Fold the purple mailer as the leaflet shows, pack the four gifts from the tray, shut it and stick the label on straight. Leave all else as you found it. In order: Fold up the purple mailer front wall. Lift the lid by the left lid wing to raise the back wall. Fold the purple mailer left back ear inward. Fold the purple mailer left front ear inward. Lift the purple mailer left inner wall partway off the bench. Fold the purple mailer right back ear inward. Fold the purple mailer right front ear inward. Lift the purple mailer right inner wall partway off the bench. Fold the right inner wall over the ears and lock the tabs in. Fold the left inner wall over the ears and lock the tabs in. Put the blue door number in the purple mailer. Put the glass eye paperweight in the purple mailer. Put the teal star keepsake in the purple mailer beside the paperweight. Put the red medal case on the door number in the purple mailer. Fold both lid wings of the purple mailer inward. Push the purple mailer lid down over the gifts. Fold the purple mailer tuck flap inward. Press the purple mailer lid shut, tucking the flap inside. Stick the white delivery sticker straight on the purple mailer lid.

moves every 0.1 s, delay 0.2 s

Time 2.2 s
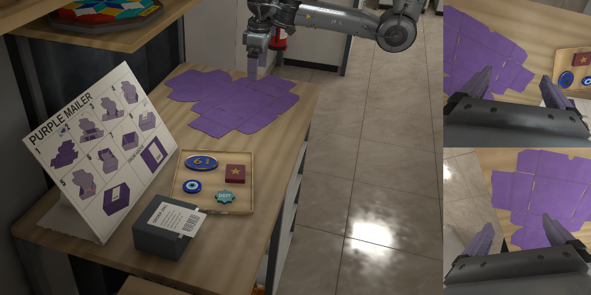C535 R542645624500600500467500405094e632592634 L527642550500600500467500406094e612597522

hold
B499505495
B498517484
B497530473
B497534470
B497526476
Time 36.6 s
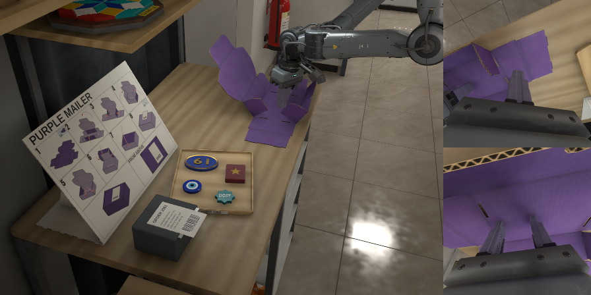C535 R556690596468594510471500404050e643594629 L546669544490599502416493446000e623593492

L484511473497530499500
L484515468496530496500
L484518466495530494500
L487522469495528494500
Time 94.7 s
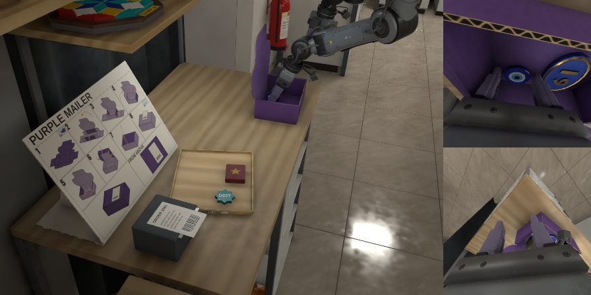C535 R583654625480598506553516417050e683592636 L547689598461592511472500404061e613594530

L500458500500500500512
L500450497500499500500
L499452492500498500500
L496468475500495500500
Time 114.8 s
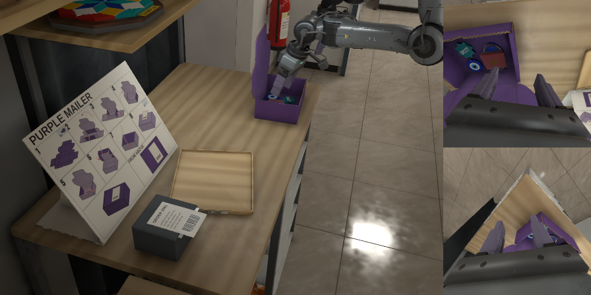C535 R583654625480598506553516417050e683592636 L548660554475597508439491422066e627592490

L502493472495513498500
L501498492498504499495
L499500500
L499501501500500500495
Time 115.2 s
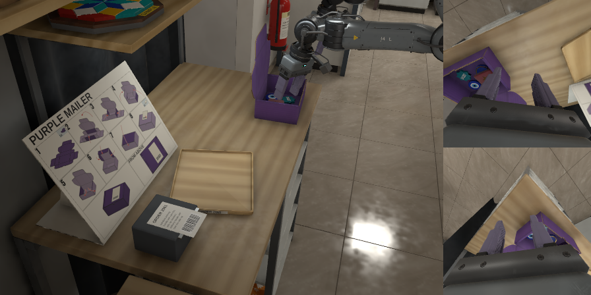C535 R583654625480598506553516417050e683592636 L549656542480598506423488437056e635589489

hold
B500500501
B499502511
B498505528
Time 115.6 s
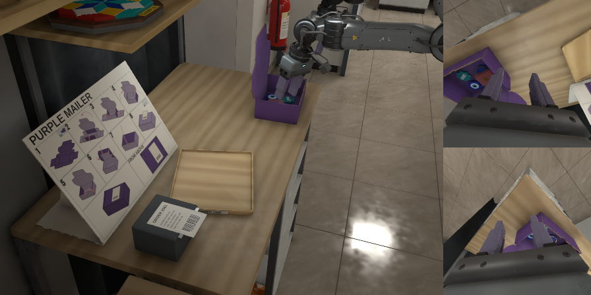C535 R583654625480598506553516417050e683592636 L549657542480598506423488437051e634589489

B497508542
B497509544
B497507535
B498503518
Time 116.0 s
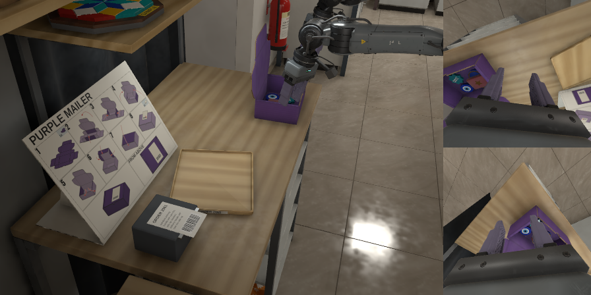C535 R577654617480598505561516422050e678592636 L551657530480598504430488430051e640589486

hold
hold
hold
hold
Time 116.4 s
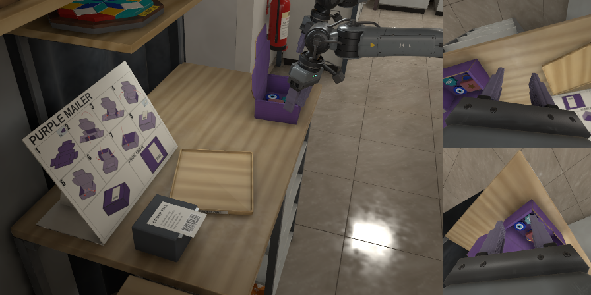C535 R575654612480598504564516425050e672592637 L553657525479598503433488426051e645589484

hold
R486499510498499497500 L485498512500508497500
R472498521497499494500 L470496523500516494500
R465498524496499494500 L461494527500519493500
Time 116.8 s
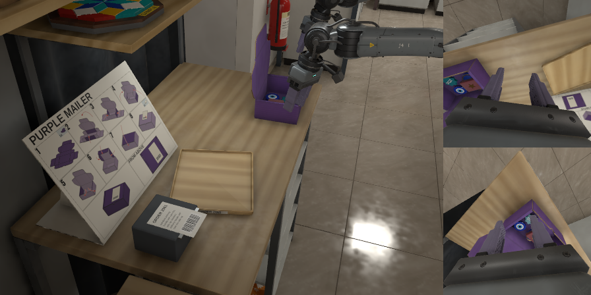C535 R575654613480598503565516426050e673592636 L553657525480598503432489428051e645589484

R468498524496498493500 L465495526500519492500
R470498523496498493500 L466495526500518493500
R468497523496498494500 L465495526500518493500
R469498523496498493500 L466495526500519493500
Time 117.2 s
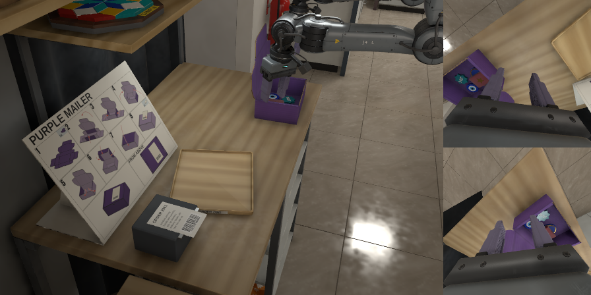C535 R558653624492600496568502427050e652596616 L534654538494600508412498453051e623596505

R471498522497498494500 L468495524500518493500
R482498513498499497500 L480496514500510496500
R495499504 L494499504
L503502499500500500500
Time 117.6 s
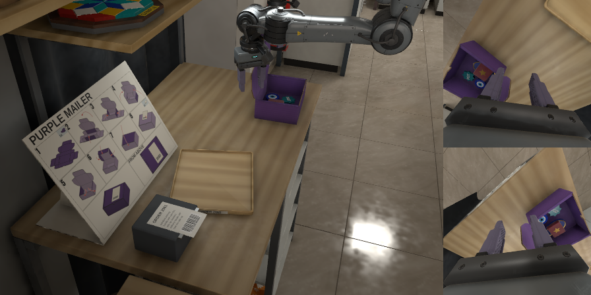C535 R546652633500600490570493429050e634594616 L521652548505600508403507475051e604594515

hold
hold
hold
R496501488500500499484 L504500511500500500484
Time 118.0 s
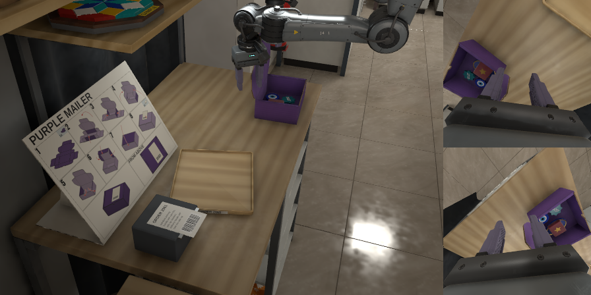C535 R547652633500600490570493428050e634594616 L521652548505600508403507475051e604594515

R490501478500500499474 L508500523500500499473
R490500477 L508500524
R494499481500500500477 L506500520500500500477
R497500488 L504500512
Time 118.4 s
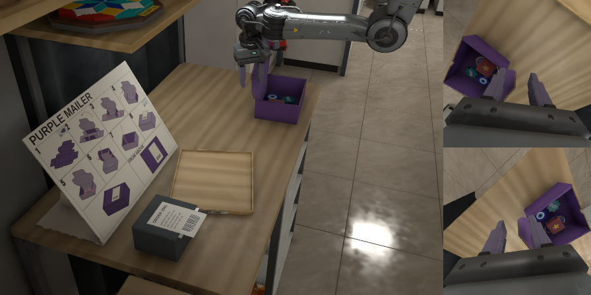C535 R544653625501600490570492429031e632594616 L524652555506600508403508475031e604594517

R499500495500501500496 L502500504500499500496
R503499497501508500500 L504500500500492500500
R507499496501515500496 L508499499500484501496
R509499495501518501500 L511499500500482501500
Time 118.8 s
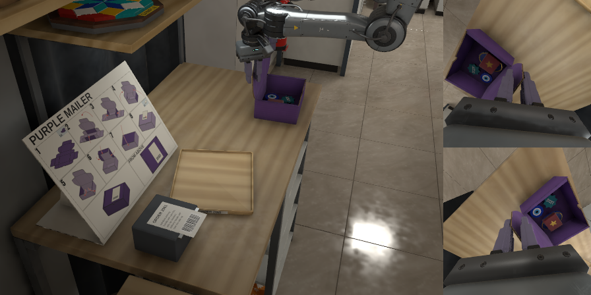C535 R543653622501600491568492427019e631594615 L525652558506600508404508473019e604594517

R509499494501519501495 L511499501499481501494
R508499493501519501500 L511499502499481501500
R507500492500519501496 L510500502500481501496
R506500490500519501500 L510500504500481502500
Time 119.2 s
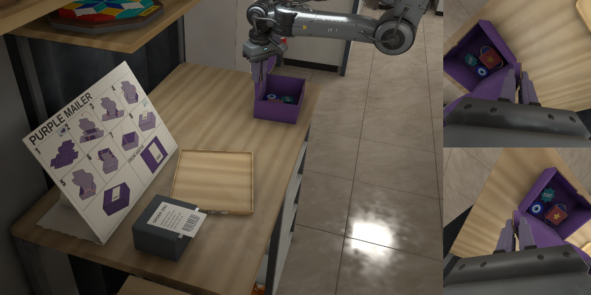C535 R547652620497600493546495411013e638595615 L530652558502600508415506448013e609595514

R505500491501519501495 L509500505500481502496
R504499489502519501500 L509500507500481501500
R503499491502520501500 L508499507500481501500
R502500492501519501500 L506499506499481502500
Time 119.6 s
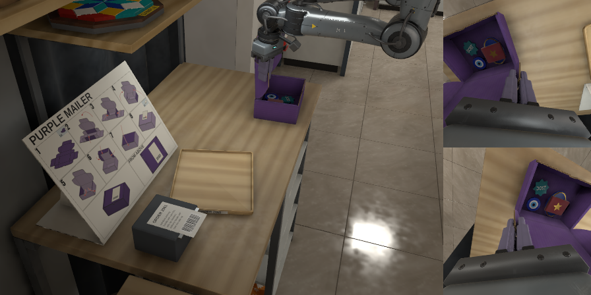C535 R550652615494600495519496402007e643596616 L534652561497600508433504426008e613596510

R501500492501519501500 L505500506499481502500
R500500493501519501500 L503500507499481501500
R499499493501518500500 L502499507499481500500
R498499493501518500500 L502499506499482500500
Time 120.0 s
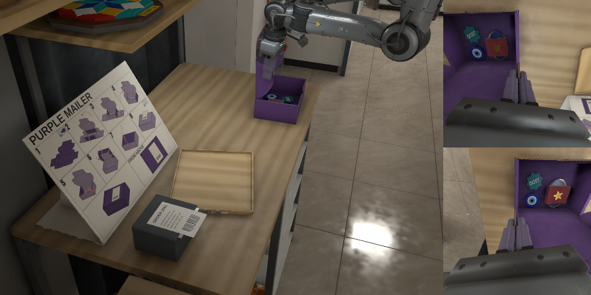C535 R551652611491600500486499401007e645596621 L537652564492600504461501408007e612596505

R498500494502517501500 L503500505499483502500
R504503495503510507500 L507503502502490508500
R510505496504503514500 L510505499505497514500
R515508495505500517500 L515508496505500517500
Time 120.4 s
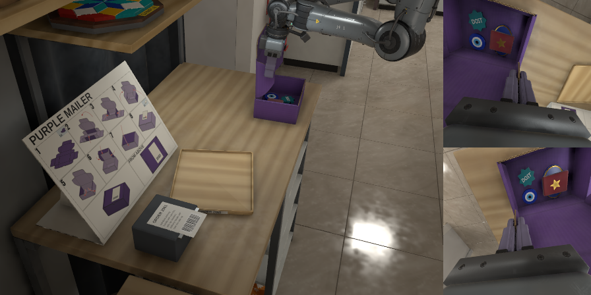C535 R550652609490599505464501407007e643596624 L538652566488599501482499402007e609596504

R513508496505500518500 L513508497505500518500e506496463
R511508496504500518500e517494531 L511508497506500518500
R511509496505500517500e511494525 L512509498506500517500
R510510496505500517500e507495518 L511510497505500517500
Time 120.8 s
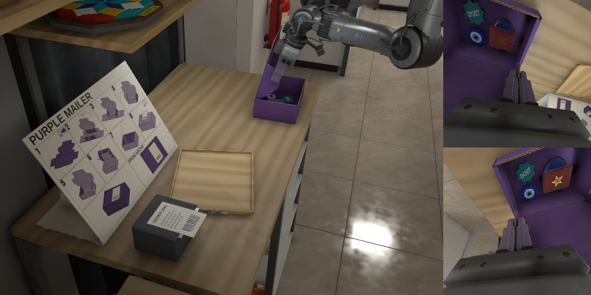C535 R555655607464593512463498407007e654595637 L543655565463593508483502401007e612595489

R509511497505500518500 L509511497505500517500
R509512497505500518500 L509512498505500517500
R508513497505500517500 L508512497505500518500
R507513498505500517500 L507513498505500518500
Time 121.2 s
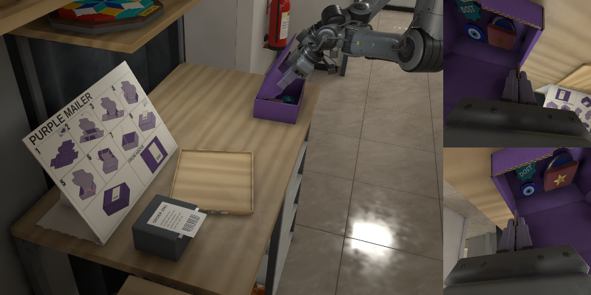C535 R561661606438576519464495407007e659592644 L549661563437576516482505402007e615593480

R506513498505500518500 L506513499505500518500
R506513499505500518500 L505513499505500517500
R504513499505500516500 L504513499505500516500
R502508499503500510500 L502508499503500510500
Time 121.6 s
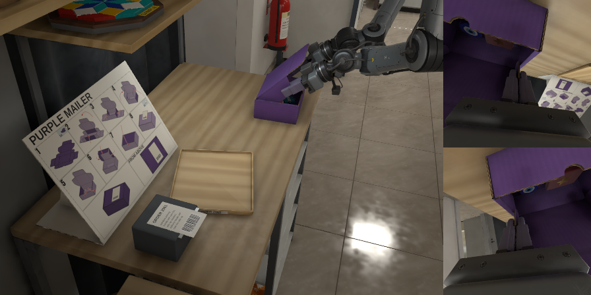C535 R563666605422558524466493406007e661593640 L551666562421558520480507402007e619594482

L501502500
hold
hold
L500500500500500500513
